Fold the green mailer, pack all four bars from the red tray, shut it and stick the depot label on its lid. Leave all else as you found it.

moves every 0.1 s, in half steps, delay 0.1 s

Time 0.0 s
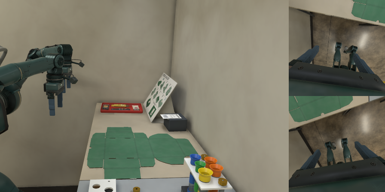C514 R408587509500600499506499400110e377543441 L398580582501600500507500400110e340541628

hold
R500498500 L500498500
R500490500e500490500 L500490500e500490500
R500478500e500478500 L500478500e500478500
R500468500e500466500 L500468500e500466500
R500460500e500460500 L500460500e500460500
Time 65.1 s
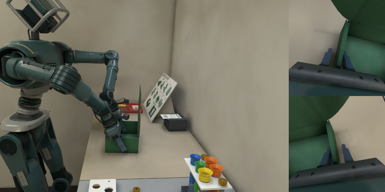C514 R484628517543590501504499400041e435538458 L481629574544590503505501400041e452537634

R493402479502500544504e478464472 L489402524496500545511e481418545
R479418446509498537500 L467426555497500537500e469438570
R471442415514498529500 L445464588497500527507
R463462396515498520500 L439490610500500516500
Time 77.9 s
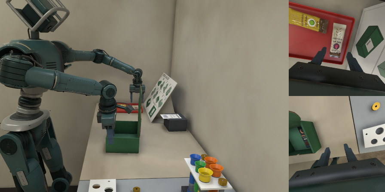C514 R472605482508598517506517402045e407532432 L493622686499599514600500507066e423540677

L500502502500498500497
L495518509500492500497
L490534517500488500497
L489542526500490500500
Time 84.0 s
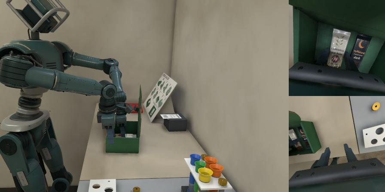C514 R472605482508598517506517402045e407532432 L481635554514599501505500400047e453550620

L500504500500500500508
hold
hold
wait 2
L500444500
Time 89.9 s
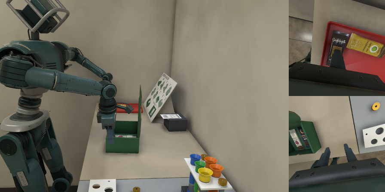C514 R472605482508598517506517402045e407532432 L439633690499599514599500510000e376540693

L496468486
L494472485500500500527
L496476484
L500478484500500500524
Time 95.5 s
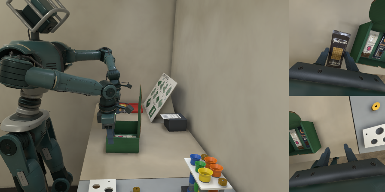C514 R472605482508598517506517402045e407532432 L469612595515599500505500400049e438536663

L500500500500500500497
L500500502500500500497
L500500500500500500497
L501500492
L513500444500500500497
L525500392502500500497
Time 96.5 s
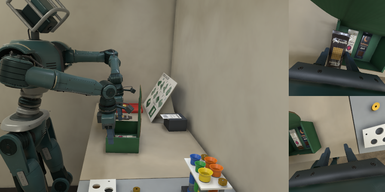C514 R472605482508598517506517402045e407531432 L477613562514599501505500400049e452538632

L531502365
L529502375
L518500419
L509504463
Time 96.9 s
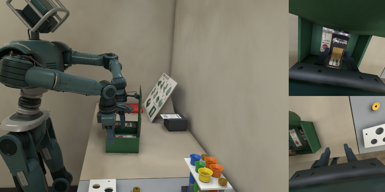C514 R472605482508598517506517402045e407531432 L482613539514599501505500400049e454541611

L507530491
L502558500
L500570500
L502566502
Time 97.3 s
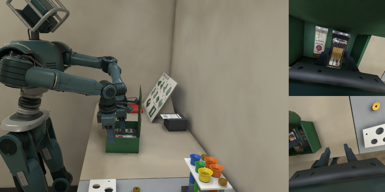C514 R472605482508598517506517402045e407531432 L482621537514599501505500400049e453545605

L500554500
L500538500
L500522500
L500512500500500500510
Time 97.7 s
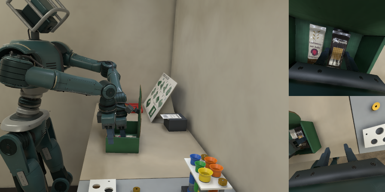C514 R472605482508598517506517402045e407531432 L482632537514599501505500400049e452552603

L500504500500500500508
hold
hold
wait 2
L500444500
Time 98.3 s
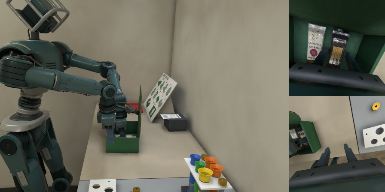C514 R472605482508598517506517402045e407532432 L482632537514599501505500400057e452552603

L499396508
L491392541
L480430579500500500503
L476466612
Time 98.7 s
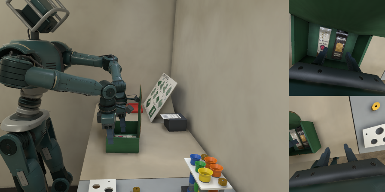C514 R472605482508598518506517402045e407531432 L481615542515599500505500400059e454543609

L472488629
L467500635
L467502635502498502503
L469502635
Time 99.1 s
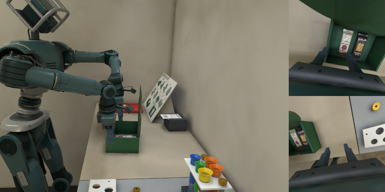C514 R472605482508598518506517402045e407532432 L474612571515599500505499400063e450537642

L471502635e441484622
L473506636e428486620
L475508636500498500500
L481510635500496500500
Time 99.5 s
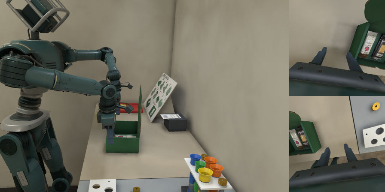C514 R472605482508598518506517402045e407531432 L469613596515599501506500400063e440535660

L485510633500494500503
L485512635500492502500
L487512635500492502500
L487512635502492500500
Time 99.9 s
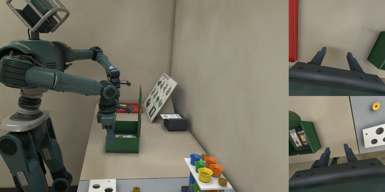C514 R472605482508598518506517402045e407531432 L466615624514599501510499401066e419537680

L487512635502494500500
L489512634500494500500
L489512634500494500500
L489512634502492500500
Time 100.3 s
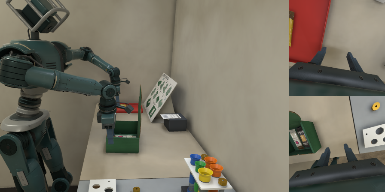C514 R472605482508598518506517402045e407531432 L463618653514599502515499401066e398538690

L489510634502492500500
L489510634500494500500
L489512634500494498503
L490512630502494498500
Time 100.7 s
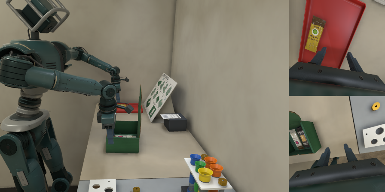C514 R472605482508598518506517402045e407531432 L460620681514599502520499402067e384539693

L491510616502494500500
L494506577
L497504537
hold
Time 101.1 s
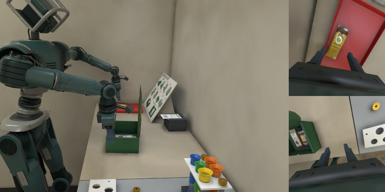C514 R472605482508598517506517402045e407531432 L458622702514599503523500403069e381539693

hold
hold
L500500500
L500500500500500500480
L496510501
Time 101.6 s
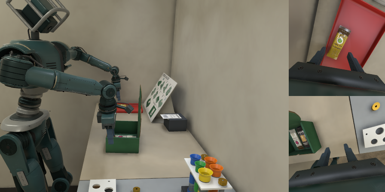C514 R472605482508598517506517402045e407531432 L458622702514599503523500403069e381539693

L492518499500500500466
L498524498
L510524499500500500467
L516524500
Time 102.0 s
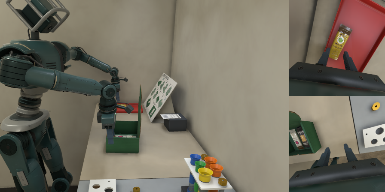C514 R472605482508598517506517402045e407531432 L457625702514599503523500403038e381539693

L516522500500500500471
L514520500
L512518500
L508518501
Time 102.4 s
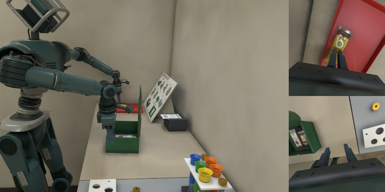C514 R472605482508598517506517402045e407531432 L460629702514599503523500403002e387540692

L504518501
hold
L500504500
hold
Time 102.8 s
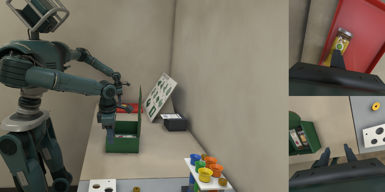C514 R472605482508598517506517402045e407531432 L461632702514599503523500403000e389540692

hold
L501502494500492500500
L500502486500482500500
L500502482498478500500
L498500484498480500512
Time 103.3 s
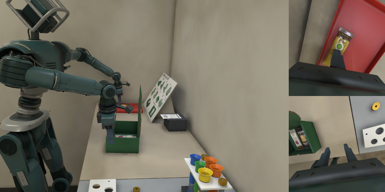C514 R472605482508598517506517402045e407531432 L462632700514599505530500405000e389540692

L495488491500490500500
L492476497500502500524
L488472502500508500500
L486478502500510500519
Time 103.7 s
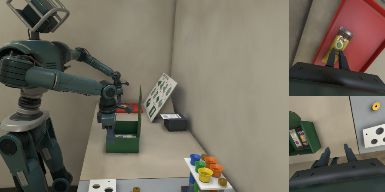C514 R472605482508598517506517402045e407531432 L461630699513599505535500406017e387540692

L488482502500510500500
L488482500500508500516
L488482498500508500500
L488482498500508500515
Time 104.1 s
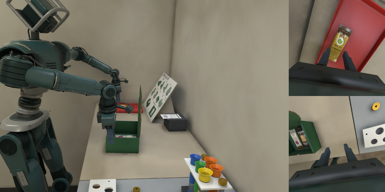C514 R472605482508598517506517402045e407531432 L457625699514599504529500404048e381539693

L490482497500508500500
L490484499500508500500
L494490499
L496496501500502500500
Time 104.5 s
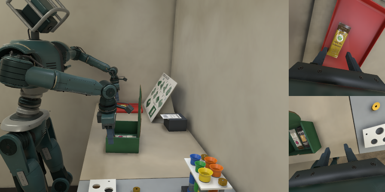C514 R472605482508598517506517402045e407531432 L456622698514599503523500403060e379539693

hold
hold
hold
L523534505500500500503
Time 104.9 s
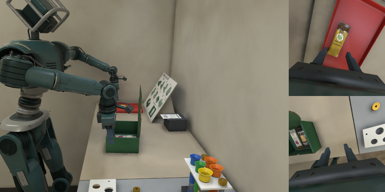C514 R472605482508598517506517402045e407531432 L455622699514599503523500403060e378539693

L542564513
L536574512
L517558506500500500497
L502532502
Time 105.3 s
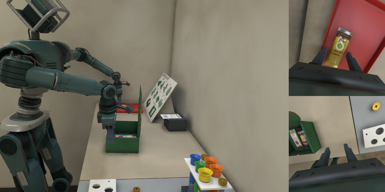C514 R472605482508598517506517402045e407531432 L461633700514599503522500403063e388540692

L500510500500500498497
hold
L500500500500500500497
hold
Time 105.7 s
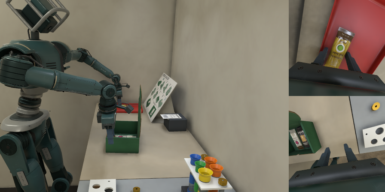C514 R472605482508598517506517402045e407531432 L461636700514599503522500402054e390541692

L500500500500500500497
hold
L500500500500500500497
hold
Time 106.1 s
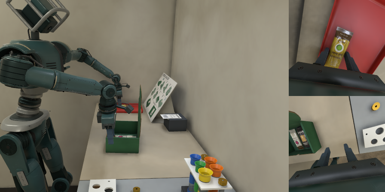C514 R472605482508598517506517402045e407531432 L461636700514599503522500402048e390541692

L500500500500500500497
hold
L500500500500500500497
L500500500500500500497
L500500500500500500497
L500500500500500500497
L500500500500500500497
L498492498500500500497
L483452496500500500497
L468412486500500500497
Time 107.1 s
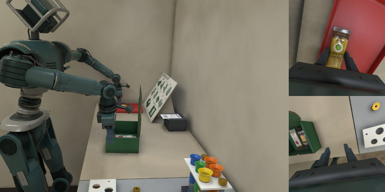C514 R472605482508598517506517402045e407531432 L461635700514599503522500402047e387540692

L472412451500502500497
L487438413500504500497
L506466386500506502497
L512484375500506502497
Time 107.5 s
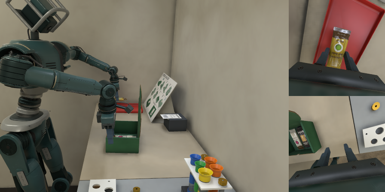C514 R472605482508598517506517402045e407531432 L457620691515599503521500402047e379538693

L514492371500508500497
L514492373498508500497
L516492373498506502497
Re500500502 L516492373500506502497e581500484
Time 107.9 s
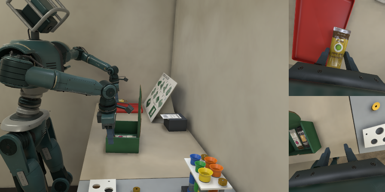C514 R472605482508598517506517402045e407531432 L460617661514599502516500401047e390540692

L516492375500506500497e588496479
L517490377500506500497e593496470
L514492375498506500500e598502459
L516492375498506500500e599502451
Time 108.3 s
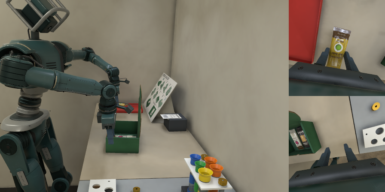C514 R472605482508598517506517402045e407532432 L464615635514599502512501401047e410539686

L516492375500506500500e603500439
L514492375500506500500
L515492379500506500500
L514494391500506500500
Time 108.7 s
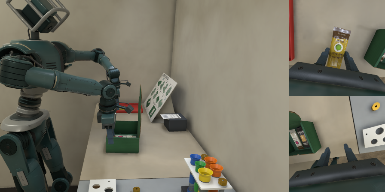C514 R472605482508598517506517402045e407532432 L467613612514599502508501400047e426539675

L509494428
L504498467
L501498492
hold
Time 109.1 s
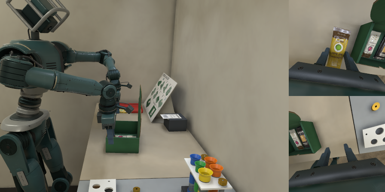C514 R472605482508598517506517402045e407532432 L469613595514599501505501400047e437540664

hold
L500500500
L503500492
L516502448
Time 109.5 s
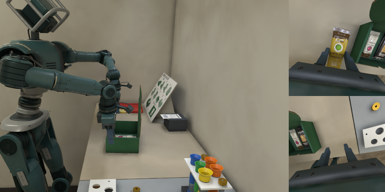C514 R472605482508598517506517402045e407532432 L469612595514599501505500400047e438540663

L530502399
L538502372
L538500368e555506376
L535500375e541506380
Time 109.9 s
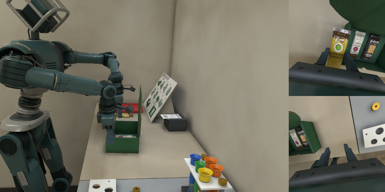C514 R472605482508598517506517402045e407532432 L475613575514599502505501400047e447542648

L532500387e528504390
L523502425
L512506464
L503530494
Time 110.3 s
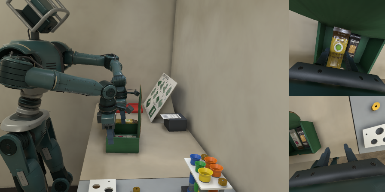C514 R472605482508598518506517402045e407532432 L481613554514599501505501400047e453543625

L502558502
L502572500
L500568500
L498552500
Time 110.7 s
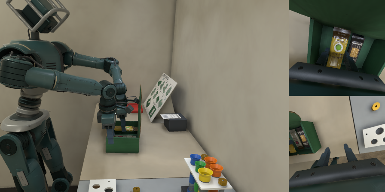C514 R472605482508598517506517402045e407532432 L481625554514599501505500400047e453548623

L500538500
L502522500
L500512500500500500510
L500504500498500500508
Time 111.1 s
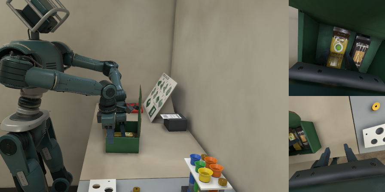C514 R472605482508598517506517402045e407532432 L481632554514599501505500400050e452553622

hold
L500500502500500500500
hold
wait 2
R484482514505532507500 L500456500
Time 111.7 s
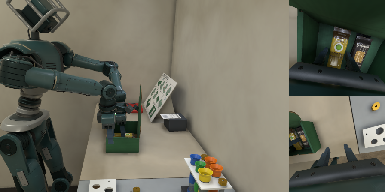C514 R472605482508598517506517402045e407532432 L481632555514599501505500400055e452554622

R465464529510564515497 L498412500
R456454536512578517500e474480489 L493392509498494500500
R456454536514578516500 L484400520495488505494
R458454536514578518500 L471414538485470510500
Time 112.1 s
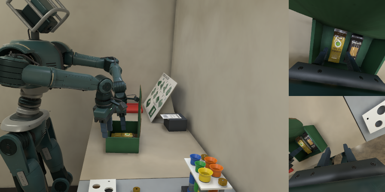C514 R465598487507598521463522410042e402529430 L480615556514599500508499400054e453544628

R462458533514574518500 L456426554477452513495
R475472523510548513500 L448436565474444515500
L448438567472444518495
L448440567472444518500
